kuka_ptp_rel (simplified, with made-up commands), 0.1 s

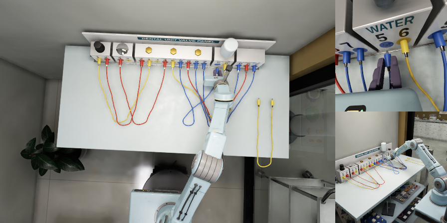R joints 19 52 1 74 65 18 94, 804 -197 59, 77 1 -63, 1 -100 -1, 13. Torso joints 539. Base. Camera 494 35 1264, 9 1 -100, 5 -100 0

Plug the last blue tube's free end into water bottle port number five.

PTP_REL {A1 -0.26, A2 0.17, A3 -0.40, A4 -0.36, A5 -0.24, A6 0.26, A7 0.38}
GRIP(0.0)
